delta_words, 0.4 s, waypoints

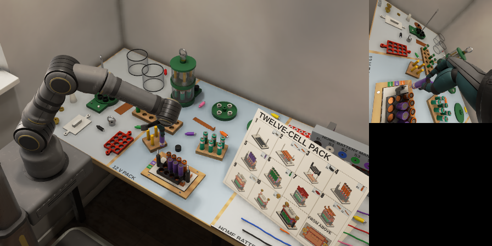R -75 1035 1034, 0 100 0, -18 0 98, 6, tips 13 25 104, 13 51 105, 5 37 53. Base. Camera 2029, 0 69 72, 100 0 0

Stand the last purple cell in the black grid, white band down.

R right 10 down 26 near 28 tipaway 0 close 6t501509498i502492498m500500500 B500500500
